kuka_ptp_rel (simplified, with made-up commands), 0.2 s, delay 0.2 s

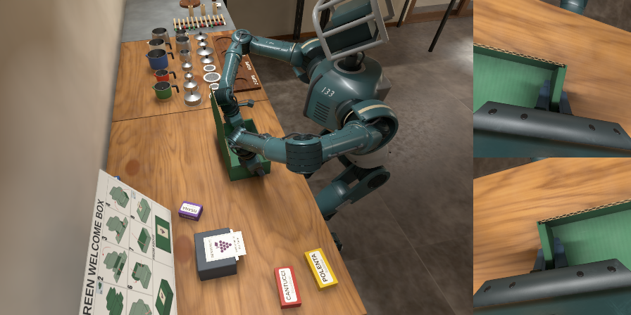R joints 97 34 -108 103 -67 86 -118, 362 -135 799, -39 -3 -92, -4 100 -2, 9. L joints 111 26 -126 104 127 -71 61, 352 110 799, -39 -1 -92, -4 100 0, 10. Torso joints 264. Base. Camera 574 838 1685, -12 -67 -73, -98 20 -2

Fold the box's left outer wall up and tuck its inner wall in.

R: GRIP(4.5)
L: PTP_REL {A1 0.18, A2 -0.11, A3 -0.01, A4 0.15, A5 -0.11, A6 -0.14, A7 0.25}
L: GRIP(4.5)
